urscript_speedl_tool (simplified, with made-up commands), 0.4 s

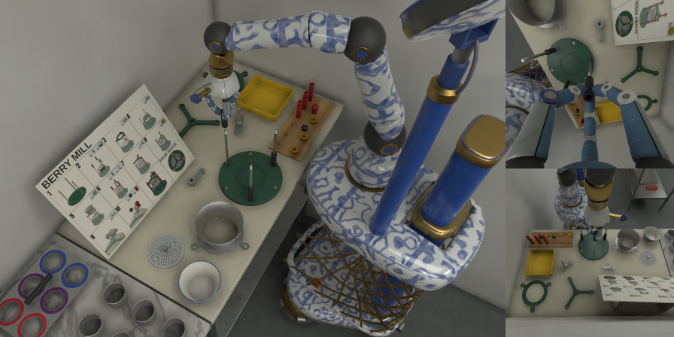R -75 953 865, -1 100 -1, -26 1 97, 11, tips 0 -14 147, 11 7 146, -12 7 145. Base. Camera 1222, 0 82 58, 100 -1 0

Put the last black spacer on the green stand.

speedl(in_tool([-0.004, 0.003, 0.034, 0.04, 0.04, 0.02]), a=5)
rq_move(255)
set_thumb([0.000, 0.000, 0.000])
set_index([0.000, 0.000, 0.000])
set_middle([0.000, 0.000, 0.000])
set_base([0.000, 0.000, 0.000])
